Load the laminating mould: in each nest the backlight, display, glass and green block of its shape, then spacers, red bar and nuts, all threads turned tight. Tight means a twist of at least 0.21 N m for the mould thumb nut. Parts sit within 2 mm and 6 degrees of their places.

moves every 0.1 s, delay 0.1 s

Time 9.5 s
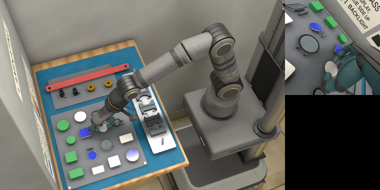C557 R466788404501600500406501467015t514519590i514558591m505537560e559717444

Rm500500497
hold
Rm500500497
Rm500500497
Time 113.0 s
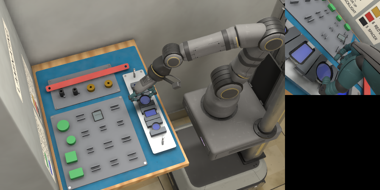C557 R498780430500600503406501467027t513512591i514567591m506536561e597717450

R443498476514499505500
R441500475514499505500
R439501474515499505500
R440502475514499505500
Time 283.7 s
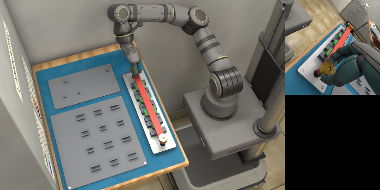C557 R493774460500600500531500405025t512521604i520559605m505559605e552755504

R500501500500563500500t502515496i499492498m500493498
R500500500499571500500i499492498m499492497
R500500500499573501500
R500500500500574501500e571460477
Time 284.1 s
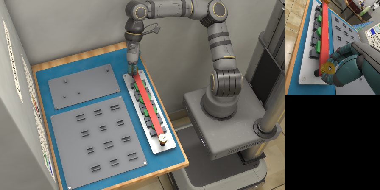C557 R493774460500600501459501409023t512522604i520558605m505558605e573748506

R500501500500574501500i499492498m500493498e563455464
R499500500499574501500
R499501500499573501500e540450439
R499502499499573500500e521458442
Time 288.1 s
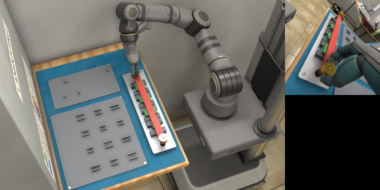C557 R493775460500600500526500403030t513518604i520561605m505561605e551761506

hold
hold
hold
hold
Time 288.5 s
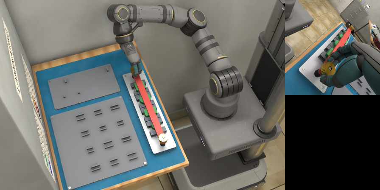C557 R493774461500600500537500407031t513517604i520561605m505561605e549758504

R499500499t500504500i500497500m500497500
Rt500505500i500496500m500496500e503494499
Rm500496500
R500499499500505500500t500499500m500501500e509489500
R500500500500524501500t500505499m500498499e526488507
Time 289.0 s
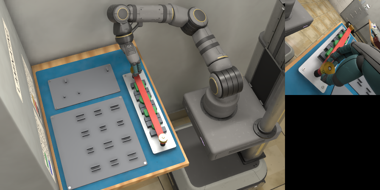C557 R493774460500600500536500407026t513520605i520558605m505559605e550757504

R500500500501546501500t501512497i499496499m500495498
R500500500500563500500t502517496i499494499m500493498
R500500500500571500500t502515496i499493498e571476504
R500500499499573500500t502515496i499492498m500492498
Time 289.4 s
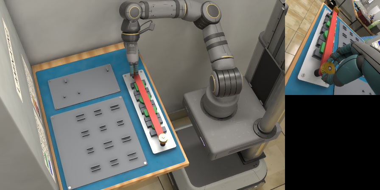C557 R493774460500600501478501402023t512522604i520558605m505558605e567750507

R500500499499573501500
R499500499499573501500t503515496e563454463
R499500499500573501500
R499501499499573500500e539450438
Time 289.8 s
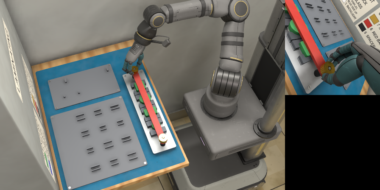C557 R493774460500600501413501451023t512522604i521557605m506557605e589736497

R499502499499573500500e520458443
R499502499499573500500e500469455
R499501499500574501500e481475466
R498501500500574501500e466478472
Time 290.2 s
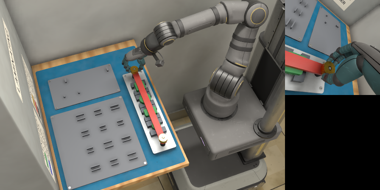C557 R493774460501600500405501530022t512522604i521557605m506557605e592724481

R498501500501574501500e454479471
R498500500501574501500
R499500500502574501500
R499500500502575500500
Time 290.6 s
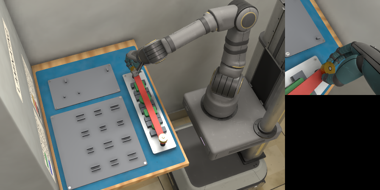C557 R493774460500600499458501591022t512522604i520556605m505557605e578717467

R499500500501575500500
R499499500501575500500e450511400
R499499500501570501500t503513497i499496499m500496499
R498500500500550501500t501504499i500499500m500499500
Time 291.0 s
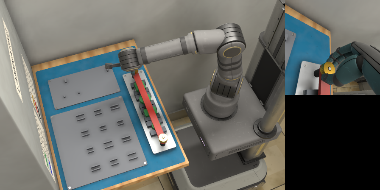C557 R493774460500600500539500592023t512521604i520556605m505556605e563717436

Rt500499500i500501500m500501500
Ri500502500m500501500e491507488
R499499499499498500500t501499500i500502500m500502500
R500499499500477500500t501499500i500502500
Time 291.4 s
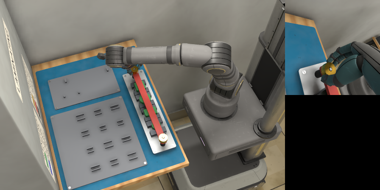C557 R493775460500600500559500581027t511519604i520558605m505559605e557721429

R501498500500455500500i500501500
R501499500500440499500t500499500
R500501500499435499500e540488607
R498503500499433499500
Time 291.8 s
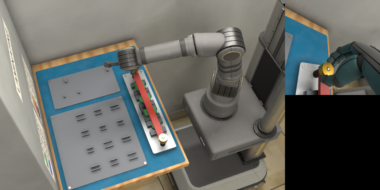C557 R494774460501600500507500600029t512518604i520559605m505559605e570715449

R497501499499430500500
R498499499500428501500t499499500e531534598
R499499500500428501500
R500499501500428501500
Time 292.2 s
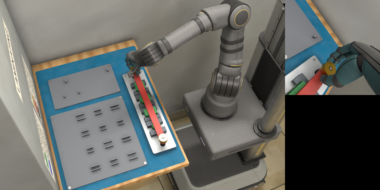C557 R493775460501600500433501574029t512518604i520559605m505560605e579723483

R500499501500428501500e522559567
R500499501500427501500
R500499501500427501500
R499499501500427501500m500501500
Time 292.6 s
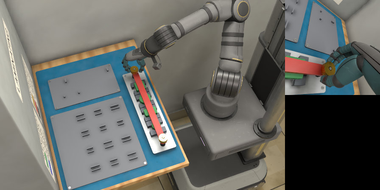C557 R493774460501600500400501502029t512517604i520559605m505560605e584744504

R499500501500427500500
R499500500500426500500
R499500500500426500500
R499500500500426500500e439534500
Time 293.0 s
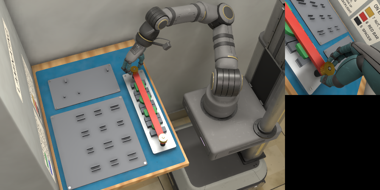C557 R493774460500600500431500428030t512517604i520559605m505561605e572762512

R499501500500426500500t501500500
R499501500500426500500e444498483
R499501499500427500500e453475476
R499499499500443500500e469469478
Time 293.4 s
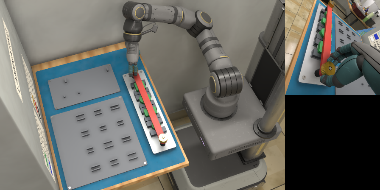C557 R493775460500600501508501400030t513517604i520559605m505561605e553765508

R499498499499466500500
Ri500501500
hold
hold
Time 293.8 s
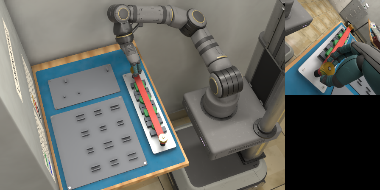C557 R493774460500600500537500407030t513517604i521560605m505561605e548760504

hold
Rt500504500i499497500m500497500e503497500
Rt500505500m500496500
Rt500505500i500497500m500496500e505491499
R499500500500505500500t500501500i500501500
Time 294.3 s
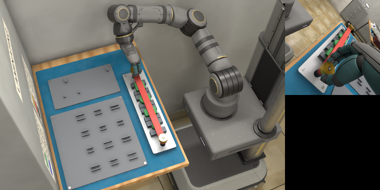C557 R493774460500600500537500407025t513520605i520559605m505558605e549759504

R500500501501524500500t501506499i500498500m500498499
R500500501500546500500t501512497i499495499m500495498
R500500500500563500500t501514496i499494499
R500500500500570501500t502514496i499493498m499493497
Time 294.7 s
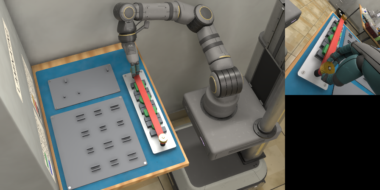C557 R493774460500600500498501400023t512522604i520558605m506558605e561754507

R500500499500573501500
R500500499500573501500
R500500499499574501500t502514496e563455466
R500500500499573501500
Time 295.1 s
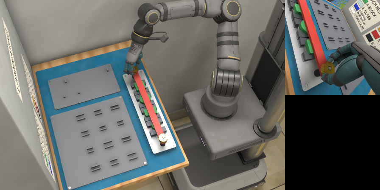C557 R493774460500600501425501434023t512522604i520558605m505557604e584742503

R499501499499573500500e539450442
R499502499499573500500e520456444
R499502499499573500500e499466456
R499501499500573501500e481474467
